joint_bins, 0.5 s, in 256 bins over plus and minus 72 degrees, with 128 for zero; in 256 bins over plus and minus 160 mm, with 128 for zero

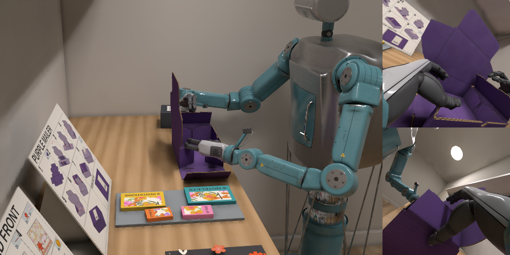R joints 36 29 -8 72 122 -87 -83, 503 -187 119, 8 83 -56, 5 56 83, 96, tips 15 -10 123, 21 106 124, 4 107 125. L joints 23 26 -44 103 13 -8 93, 499 -13 78, 17 -97 -17, -98 -15 -13, 66, tips 19 -7 125, 21 -87 126, 6 -90 125. Torso joints 275. Base. Camera 763 1418 627, -15 -93 -32, -99 15 2

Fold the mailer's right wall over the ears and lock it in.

130 126 127 125 129 125 127 255 128 127 128 128 128 128 128 128 128 128 128 128 128 128 128 128 184 128 130 127 128 127 128 128 127 128 128 128 128 128
